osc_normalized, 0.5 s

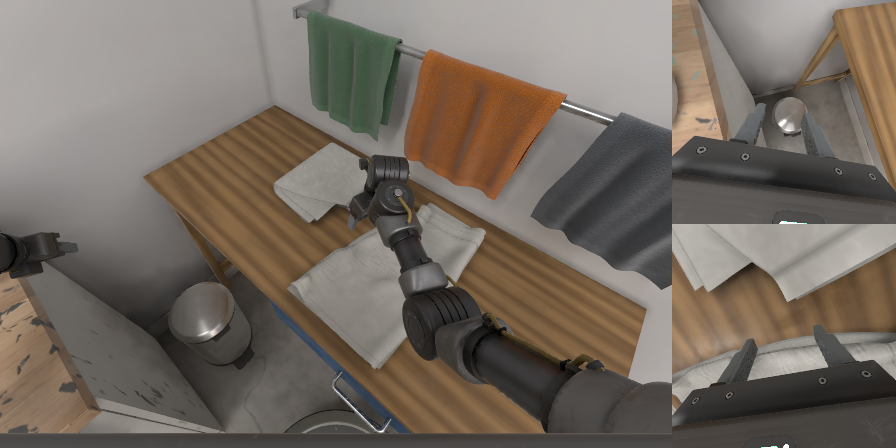R 645 -78 876, 20 14 -97, 56 -83 -1, 80. L 484 606 959, 54 21 -82, 36 -93 0, 50. Base. Head 0 52. Camera 125 0 1519, 61 0 -79, 0 -100 0

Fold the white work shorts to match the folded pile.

[-0.018, -0.074, 0.030, 0.034, -0.046, 0.027, -0.39, 0.000, 0.000, 0.000, 0.000, 0.000, 0.000, 0.08, 0.000, 0.000, 0.000, 0.000, 0.000]
